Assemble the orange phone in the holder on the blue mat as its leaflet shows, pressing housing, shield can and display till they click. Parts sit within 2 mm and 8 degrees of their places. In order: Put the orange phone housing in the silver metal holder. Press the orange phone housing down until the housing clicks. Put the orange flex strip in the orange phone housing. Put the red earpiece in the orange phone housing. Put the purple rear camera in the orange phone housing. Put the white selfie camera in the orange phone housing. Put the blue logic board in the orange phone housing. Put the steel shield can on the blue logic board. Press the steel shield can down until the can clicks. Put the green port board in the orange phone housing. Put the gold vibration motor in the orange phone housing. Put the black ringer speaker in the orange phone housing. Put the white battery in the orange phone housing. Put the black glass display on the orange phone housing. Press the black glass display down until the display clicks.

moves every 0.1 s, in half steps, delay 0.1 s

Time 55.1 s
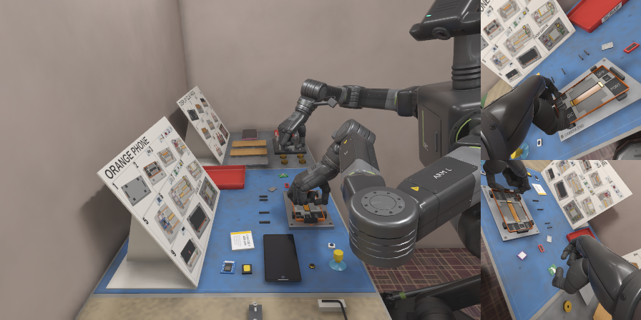C522 R543595495500600500413500451009t517530605i518564607m506543573r490541566l479539559e616563565 L542607427503600501599498489014t517474607i517433608m506456574r490460566l479461559e552571347

R475536445500562500500t501504499i501495499m500500499r500500499l500500499 L498450410500538502500
R477544447500560502500t500496502i499504503m500500502r500500502l500500501 L498460406500542502500
R480554453500550500500r500500501 L498466408500544500500
R482560463500538500500 L496470408500546502500
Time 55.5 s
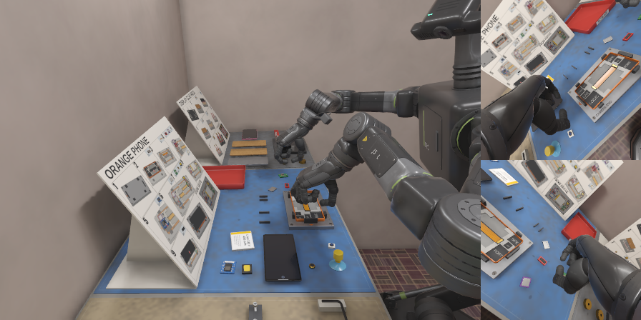C522 R538603484500600500400500490004t518533605i518561607m506543573r490540566l479539559e603565557 L541598409502600500593499464014t517474606i517433608m506456574r490460566l479461559e568562325

R489556476500524500500 L496474408500546502500
R495544488e485520483 L496478406500546502500
R500526496e496510494 L498482412500542502500
R500510500e498502498 L498486422500536502500
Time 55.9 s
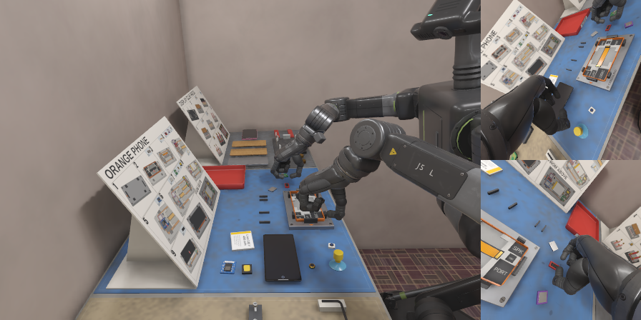C522 R535613480500600500400500505007t518531606i518563608m506543574r490540566l479539559e596571550 L540593390501600500577499437014t517474606i517433608m506456574r490460566l479461559e594556308

R502502500 L499490440500524502500
L498494456500514500500
L501496474500506500500
L501498488
